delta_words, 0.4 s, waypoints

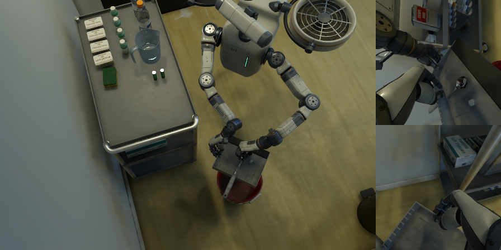R 119 1714 480, 14 81 -58, -92 32 23, 0, tips 15 38 124, 22 52 125, 4 52 125, -13 50 120, -28 51 109. L 239 1676 451, -26 79 -55, 91 1 -41, 0, tips 15 -37 124, 16 -56 125, 6 -44 74, -10 -40 66, -21 -39 60. Camera 2300, -2 93 36, 100 2 0

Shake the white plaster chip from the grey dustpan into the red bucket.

R down 34 tipright 1t501532484i499490496m501491495r502493497l500500500 L down 34 tipaway 0 open 1i500500500m500500500r500500500l500500500
